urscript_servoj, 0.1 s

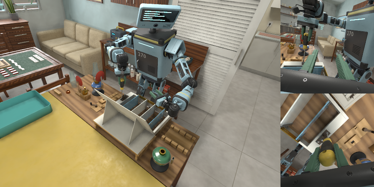R joints 98 -2 -80 68 -97 98 11, 488 63 260, 1 0 -100, 85 -53 1, 32. L joints 56 52 -42 60 -24 108 -94, 437 340 281, -27 -96 8, -96 27 -2, 46. Torso joints 502. Base. Camera 1250 805 942, -65 -47 -59, -63 78 7
servoj([1.7104, -0.0350, -1.3992, 1.1827, -1.6991, 1.7085, 0.1853]) # right
rq_move(180) # right
servoj([0.9803, 0.9051, -0.7273, 1.0475, -0.4165, 1.8918, -1.6488]) # left
rq_move(148) # left
set_torso([0.502])
set_base([0.000, 0.000, 0.0000])

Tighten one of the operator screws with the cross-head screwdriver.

servoj([1.7132, -0.0292, -1.4057, 1.1912, -1.6906, 1.7018, -0.2813]) # right
rq_move(255) # right
servoj([0.9796, 0.9039, -0.7280, 1.0452, -0.4172, 1.8926, -1.6497]) # left
